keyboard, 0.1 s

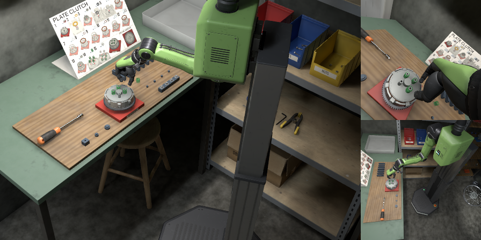R -180 1326 1627, 0 100 -1, -87 0 50, 14, tips 15 26 124, 15 68 125, 7 43 74, -10 40 66. Base. Camera 2317, 3 69 73, 100 -4 0

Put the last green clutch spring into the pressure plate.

> d6 f8 w18 e3 x1
